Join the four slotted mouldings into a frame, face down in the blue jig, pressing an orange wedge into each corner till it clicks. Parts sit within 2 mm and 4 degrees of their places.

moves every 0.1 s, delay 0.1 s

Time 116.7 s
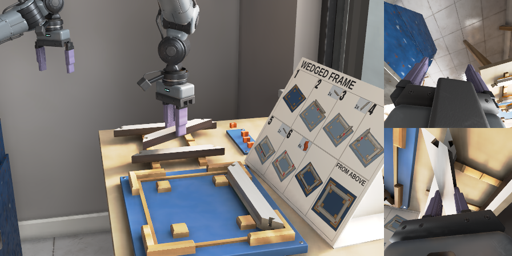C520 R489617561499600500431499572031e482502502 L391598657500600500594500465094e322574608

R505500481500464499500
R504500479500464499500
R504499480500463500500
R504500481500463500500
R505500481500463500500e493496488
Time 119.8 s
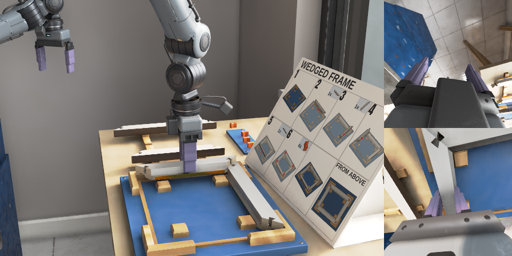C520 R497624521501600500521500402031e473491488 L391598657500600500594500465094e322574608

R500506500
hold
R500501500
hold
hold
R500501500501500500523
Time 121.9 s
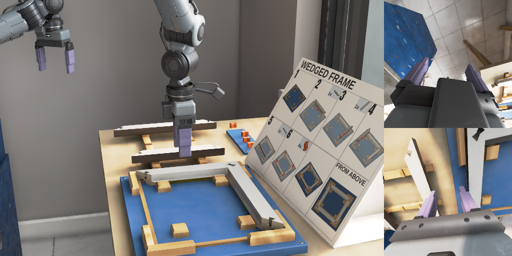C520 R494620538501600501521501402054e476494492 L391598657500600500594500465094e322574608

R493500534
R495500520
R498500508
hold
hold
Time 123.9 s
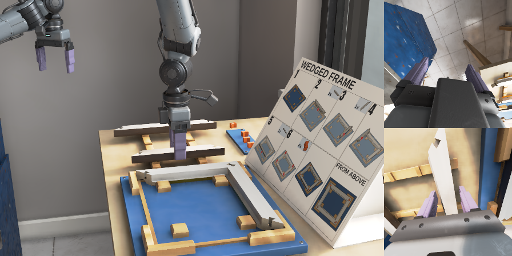C520 R490628554500600500521500402054e484501506 L391598657500600500594500465094e322574608

R500500500500500500460
R500500500500500500460
hold
R500500500500500500460
R500500500500500500467
R500499500
R500493500
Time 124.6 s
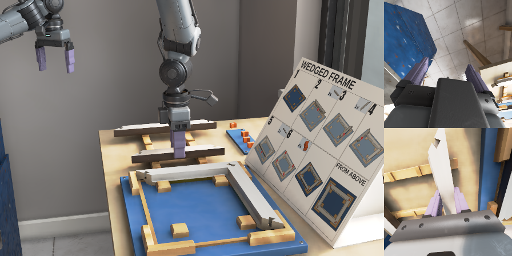C520 R490629554500600500521500402031e484501506 L391598657500600500594500465094e322574608

R500486500
R500476500
R501471497
R503479486e489492478
R506491473
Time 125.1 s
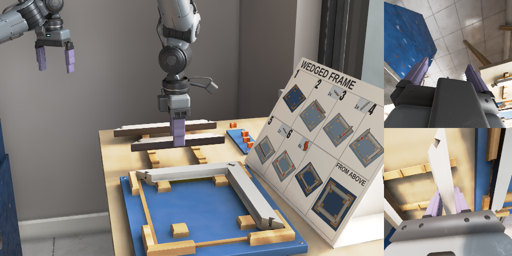C520 R491619553500600500521500402031e482497501 L391598657500600500594500465094e322574608

R509498458
R511500445
R513500440e479484473
R513499439e478486474
R514499440e481487480
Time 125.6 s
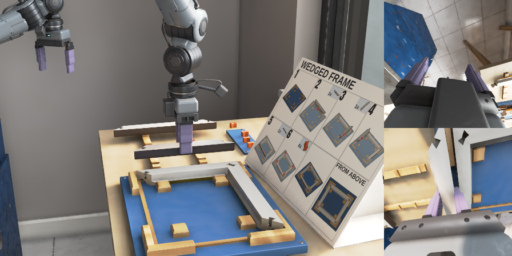C520 R495617533500600500521500402031e472490487 L391598657500600500594500465094e322574608

R513500440e484488485
R513500439e486492487
R514500439e489495490
R514500440e492496493
R513500439e494498495
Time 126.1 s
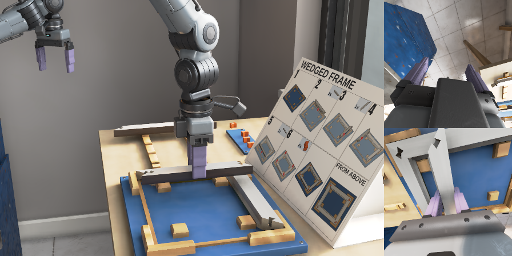C520 R503617496500600500521500402031e464485478 L391598657500600500594500465094e322574608

R513499440e497504496
R513500441e497507496
R512500446
R510501455
R506504472
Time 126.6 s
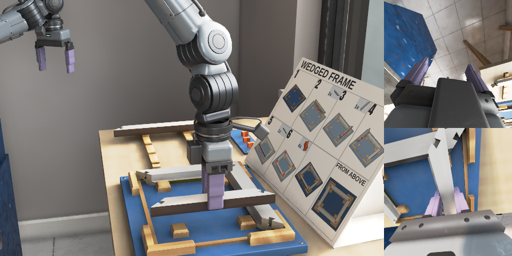C520 R509617466500600500521500402031e462488476 L391598657500600500594500465094e322574608

R503507488
R501505497
hold
R500500499
hold
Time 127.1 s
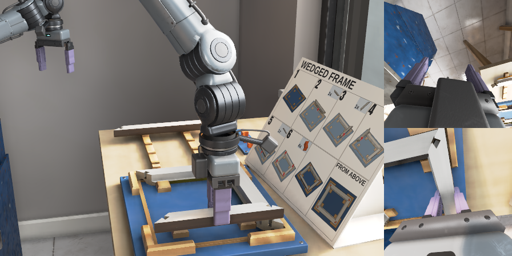C520 R511619456500600500521500402031e463492477 L391598657500600500594500465094e322574608

hold
hold
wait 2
R500503501
R501508501
R501512500
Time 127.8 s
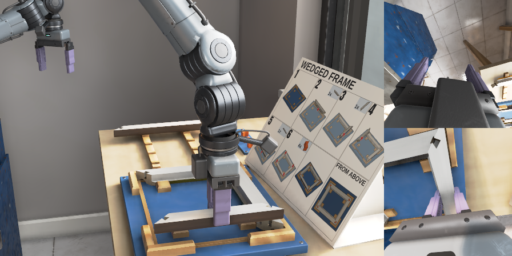C520 R511620456500600500521500402031e463492477 L391598657500600500594500465094e322574608

R500514499e500513499
R501513499e495518493
R500511500e489520491
R499506500e494512493
Re499504497
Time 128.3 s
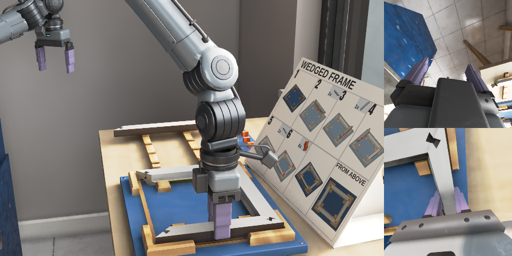C520 R511626456500600500520500402031e462501475 L391598657500600500594500465094e322574608

hold
R500500500
hold
hold
R500500500500500500523
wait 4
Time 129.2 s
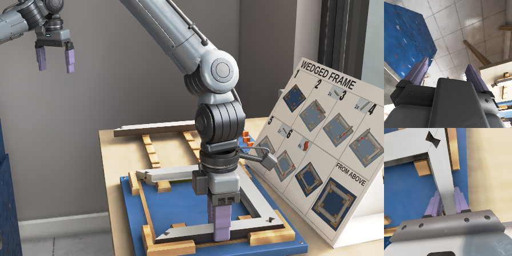C520 R511627456500600500521500402031e461502475 L391598657500600500594500465094e322574608

hold
R500499500
R500493500
R500487501
R499484506
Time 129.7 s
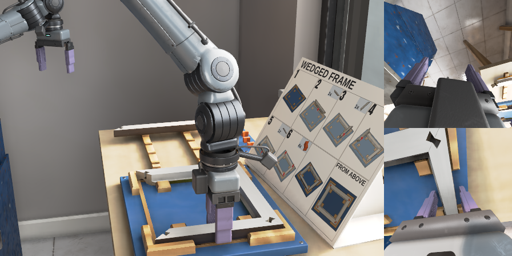C520 R511626456500600500521500402054e461501474 L391598657500600500594500465094e322574608

R497484515
R494491531
R491498546
R489500556e498493499
R488500559e500498500
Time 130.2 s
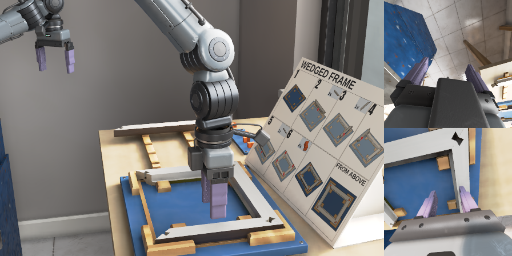C520 R509620466500600500521500402054e459492473 L391598657500600500594500465094e322574608

R488500559e505500504
R488501560e508501507
R488500560e511504509
R488500561e513508511
R488500560e516508514
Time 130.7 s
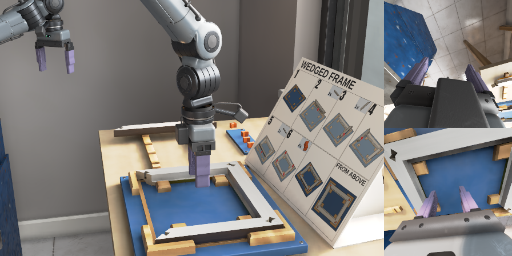C520 R503620498500600500521500402054e462493476 L391598657500600500594500465094e322574608

R488501560e519512519
R488500559e522511524
R488500560e523512527
R488500560e524511532
R488500560e524511535
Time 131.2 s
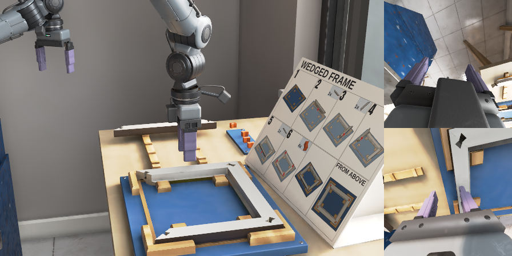C520 R497620531500600500521500402054e473498487 L391598657500600500594500465094e322574608

R488500560
R488500560
R488500560
R488500559
R488500559
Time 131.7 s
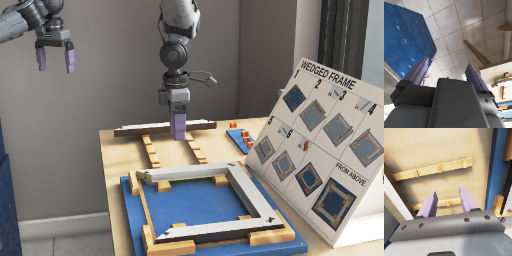C520 R490620568500600500521500402054e486503510 L391598657500600500594500465094e322574608

R488500559
R488500556
R490500549e502504549
R493500534e500501535
R497499518
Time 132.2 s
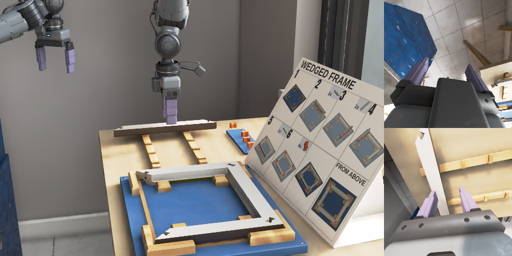C520 R483620598500600500521500402054e490507539 L391598657500600500594500465094e322574608

R499500505
hold
R500500500
hold
hold
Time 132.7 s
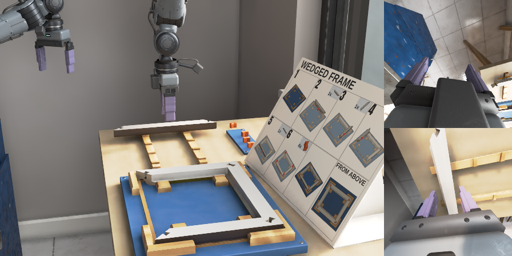C520 R482620603500600500521500402054e490507544 L391598657500600500594500465094e322574608

hold
hold
R500508500
R501517499
R500520499
R500518500
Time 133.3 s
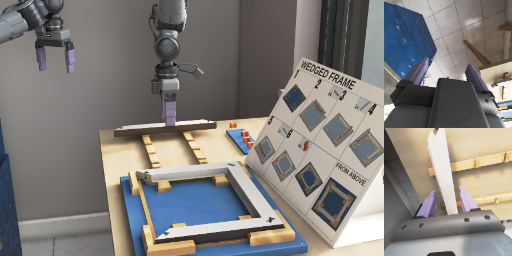C520 R483625603500600500521500402054e490509545 L391598657500600500594500465094e322574608

R500510500
R500503500
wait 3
R500500500500500500460
R500500500500500500460
R500500500500500500460
hold
hold
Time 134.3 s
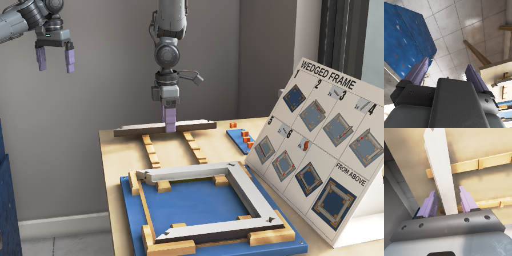C520 R483628603500600500521500402054e490511547 L391598657500600500594500465094e322574608

R500500500500500500460
R500500500500500500469
hold
R500497500
R500491500
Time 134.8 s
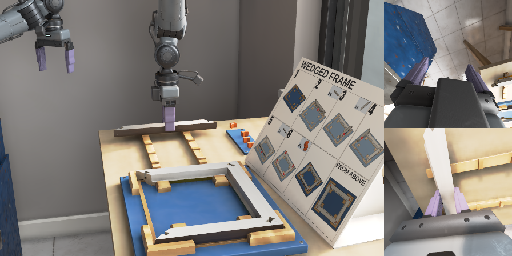C520 R483628603500600500521500402031e490511547 L391598657500600500594500465094e322574608

R501481500
R501472500
R500474493500502500500
R499485482500506500500
R499494468500512500500
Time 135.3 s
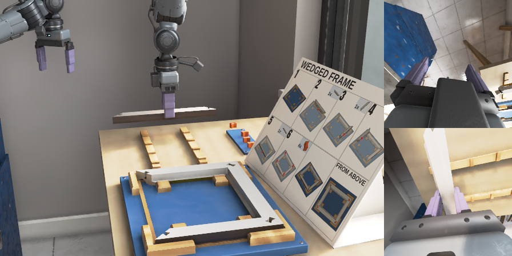C520 R483617601500600500518500402031e490507541 L391598657500600500594500465094e322574608

R499499453500517501500
R499500443500521501500
R499500440500522500500
R499500440499522500500
R498500440499522501500e479492444
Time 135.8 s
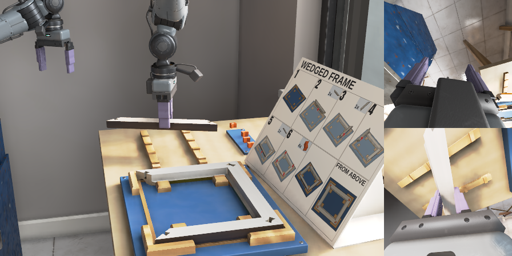C520 R482616573500600500483500402031e487504516 L391598657500600500594500465094e322574608

R498500440500522500500
R498501441500522500500
R499501439500522500500
R499500441500522500500e464488454
R499499440500522500500e461490457
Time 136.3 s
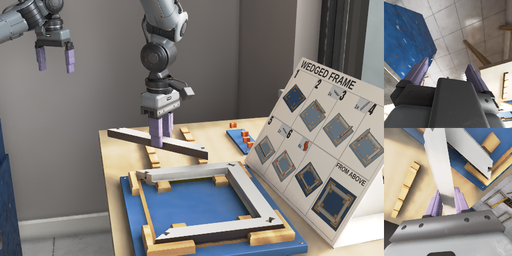C520 R481617543500600500447500415031e473498487 L391598657500600500594500465094e322574608

R498499440500522500500e460488462
R499500440500522500500e461488468
R499501440500522500500e462490473
R499500440500522500500e467488480
R498500440500522500500e481477492
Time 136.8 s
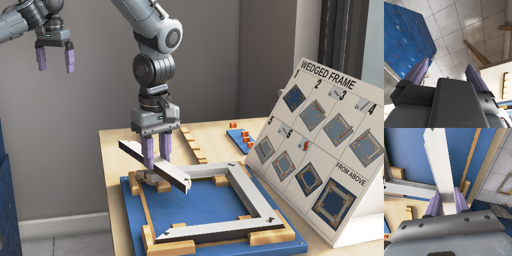C520 R480617507500600500414500448031e452493468 L391598657500600500594500465094e322574608

R499500445500520500500e491475499
R500499451500518500500e495480501
R499502465499513500500e498489501
R499506481499507500500e501499501
R500506494
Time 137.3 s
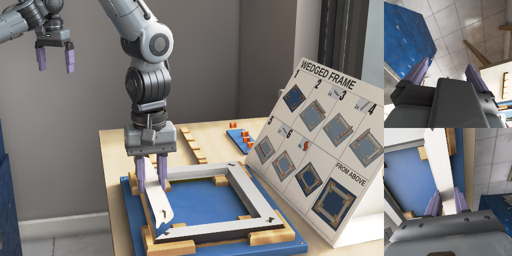C520 R479618481500600500402500478031e445482466 L391598657500600500594500465094e322574608

R500503499
hold
hold
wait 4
R501504500
R502508500501501500500
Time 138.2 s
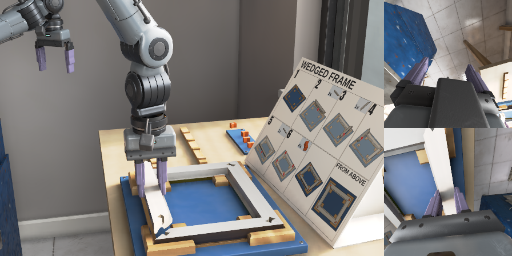C520 R479619481500600500402500479031e446483466 L391598657500600500594500465094e322574608

R501512500
R500514500
R500513500
R500511500
R500506500
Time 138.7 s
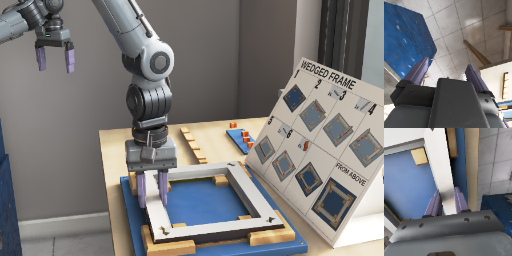C520 R479625481500600501402500480031e448489466 L391598657500600500594500465094e322574608

hold
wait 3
R501501500500500500511
hold
hold
hold
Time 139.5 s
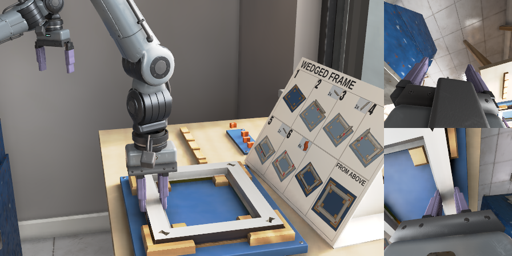C520 R479627481500600500402500479031e449490466 L391598657500600500594500465094e322574608

hold
hold
R499496500
R499489500
R501485504
R504484512
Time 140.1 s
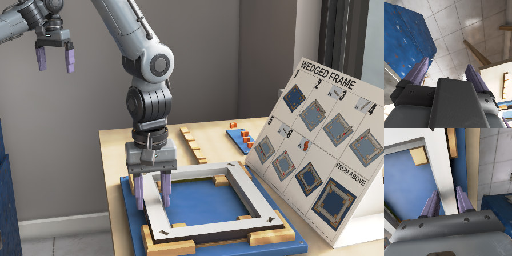C520 R479625481500600500402500480042e448488466 L391598657500600500594500465094e322574608

R509488526
R515495542e516506509
R520499554e524513514
R523500559e531515520
R525500559e533515524
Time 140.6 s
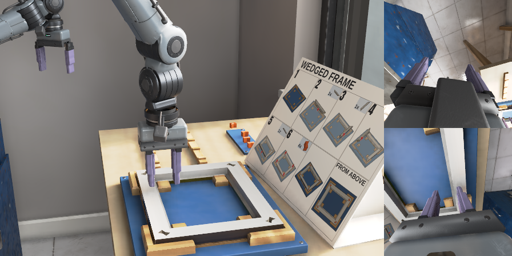C520 R486620498500600500402500480042e454488470 L391598657500600500594500465094e322574608

R528500558e534517529
R530500557e532517531
R531500556e531516534
R533500554
R535499553
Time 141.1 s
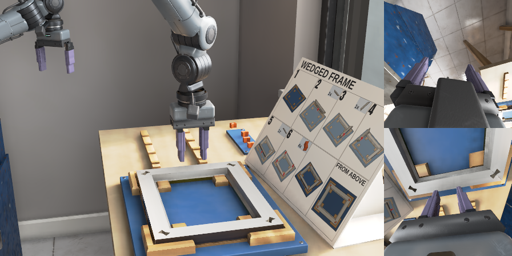C520 R501620530500600500402500480042e472497486 L391598657500600500594500465094e322574608

R537500552
R539500550
R541500549
R542500548
R541501543
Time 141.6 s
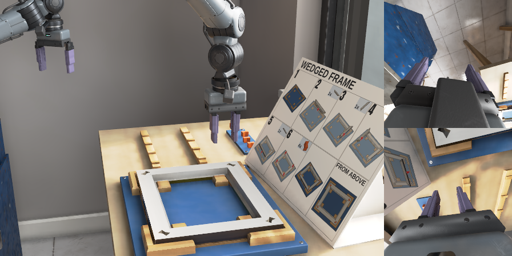C520 R520620555499600500402499480042e486504512 L391598657500600500594500465094e322574608

R538505538
R528510527e502511547
R515514514
R507512504
hold
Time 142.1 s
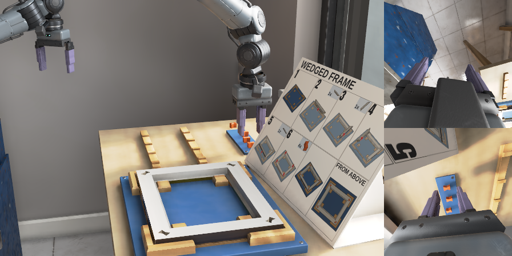C520 R539624576499600501402499480042e490511539 L391598657500600500594500465094e322574608

hold
hold
hold
hold
hold
hold
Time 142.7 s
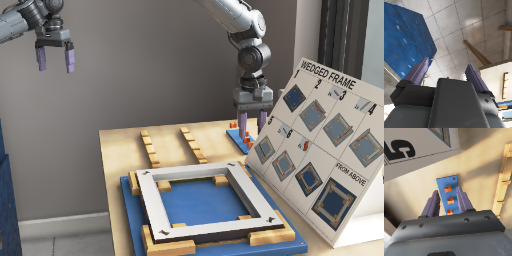C520 R540625575500600500402500480042e490511540 L391598657500600500594500465094e322574608

R500505500
R500510500
R499513500499500499500
R499511499
R500507500500500500500
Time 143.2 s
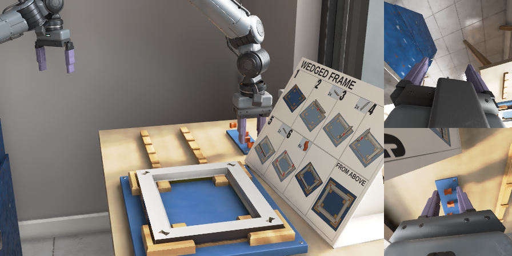C520 R540629575500600500402500480042e489514542 L391598657500600500594500465094e322574608

R500502500
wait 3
R500500500500500500460
R500500500500500500460
R500500500500500500460
hold
hold
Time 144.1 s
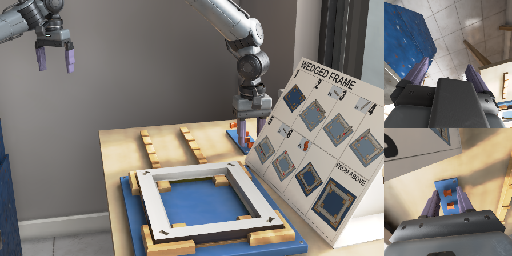C520 R540630575500600500402500480042e489514542 L391598657500600500594500465094e322574608

R500500500500500500465
hold
hold
R500497500
R500491500
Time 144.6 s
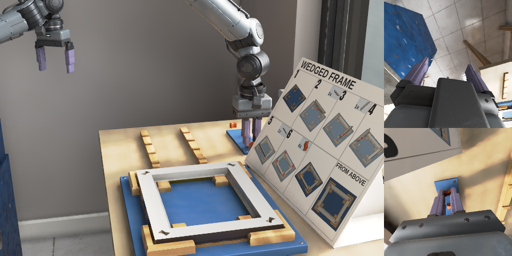C520 R540630575500600500402500480017e489514542 L391598657500600500594500465094e322574608

R500481500
R501471500
R496472496500502500500
R488483491500506500500
R479493479500513501500
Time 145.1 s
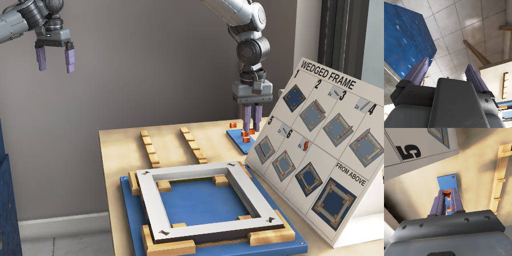C520 R539619575501600500402501481017e490508535 L391598657500600500594500465094e322574608

R470498466500520501500
R469500454500524500500
R473501448500526500500
R481501444501526501500
R489500441501524501500e482493456
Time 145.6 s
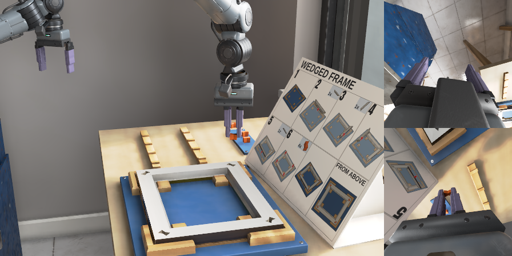C520 R526618558501600500401501513017e486503511 L391598657500600500594500465094e322574608

R495500444500521501500e482497463
R499500451500518500500
R502502465500513500500
R502504481500507500500
R501505493
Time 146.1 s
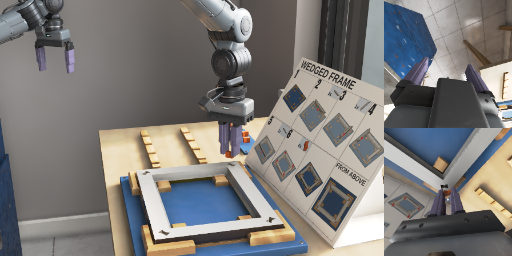C520 R522618528500600500415500553017e477500493 L391598657500600500594500465094e322575608

hold
hold
hold
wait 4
R500502500
R500505500499501499500
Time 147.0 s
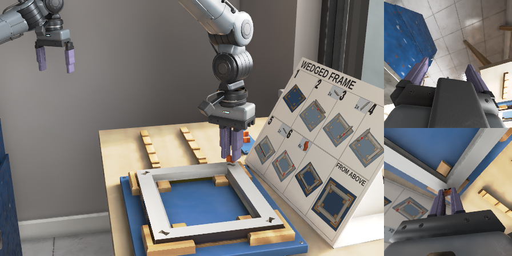C520 R522619526500600500416500554017e477500493 L391598657500600500594500465094e322575608

R500507500
R500507501
R500506500
R500505500
R500503500
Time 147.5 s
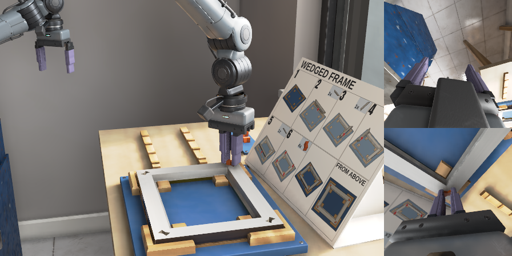C520 R522622526501600499417501555017e478501495 L391598657500600500594500465094e322575608

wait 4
R500500500500500500510
R500500500500500500508
hold
hold
hold
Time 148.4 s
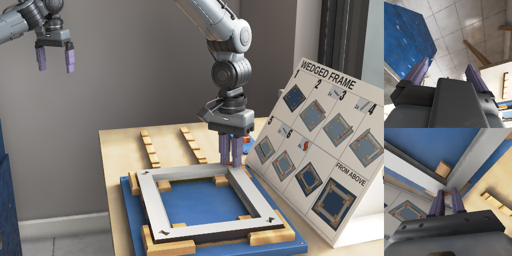C520 R522623526501600499417501555027e479501495 L391598657500600500594500465094e322575608

hold
R500499500
R500495500
R498494502
R493497504501500501500
R491500506
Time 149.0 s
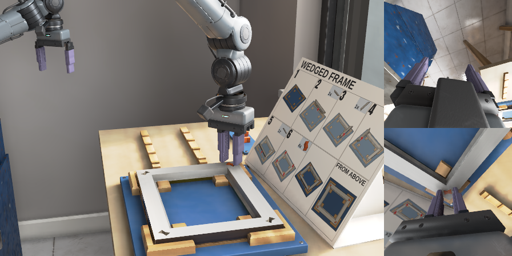C520 R522622526501600499417501555025e478500494 L391598657500600500594500465094e322575608

R493502505501500501500
R496505503
R498508501
R499509500
R499510500
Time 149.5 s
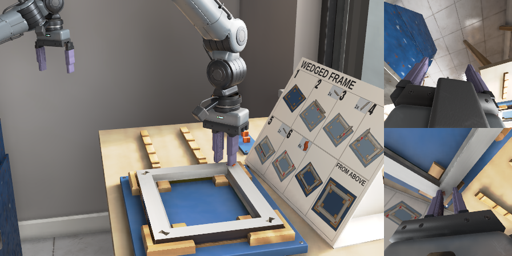C520 R519623528500600501417499555025e478500495 L391598657500600500594500465094e322575608

R499511500
hold
hold
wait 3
R498505500501500501514
R498499501
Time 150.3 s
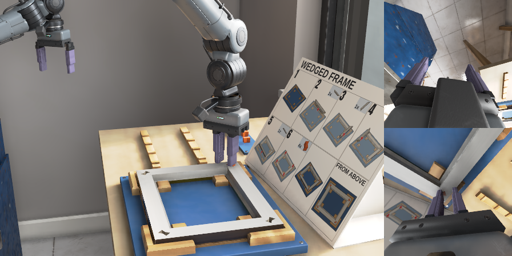C520 R519623528500600500417500555024e478501495 L391598657500600500594500465094e322575608

R500493506501498501500
R502488514501495501500
R505491530500491500500
R508497543500487500500
R510500552500484500500
